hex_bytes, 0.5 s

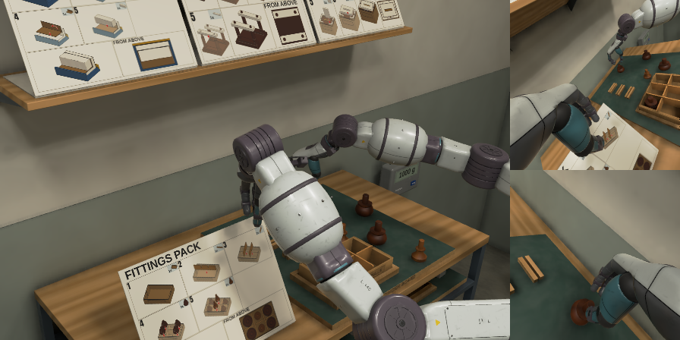R 185 897 1779, -3 100 2, -87 -4 48, 34, tips 21 31 153, 30 85 155, 5 85 154. L 19 704 1237, 0 100 0, 19 -1 -98, 32, tips 22 -32 154, 30 -84 155, 6 -84 154. Base. Camera 1026, 1 43 90, 100 -3 0

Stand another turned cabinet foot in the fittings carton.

7F07EC9AD7FC81B81EE837FF89C80080076B8017FF765804800800800800800800BBB800800800800800800800800800800800800
